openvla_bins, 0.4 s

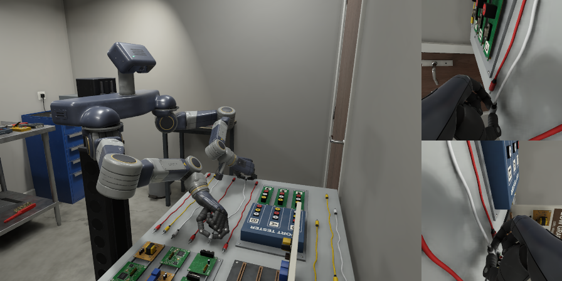R -1 294 815, -20 88 -43, 96 8 -28, 0, tips 17 36 106, 18 58 108, 6 45 63, -10 42 56, -20 38 54. L 164 174 1259, 19 56 81, -96 -7 27, 0, tips 18 -36 107, 19 -58 108, 6 -43 66, -10 -40 59, -20 -38 54. Base. Camera 508, 0 -97 -26

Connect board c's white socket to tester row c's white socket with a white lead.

137 93 126 175 132 115 0 128 128 128 128 128 128 128 128 128 128 128 128 128 128 128 127 97 111 83 126 145 0 128 128 128 128 128 128 128 128 128 128 128 128 128 128 128 128 128 128
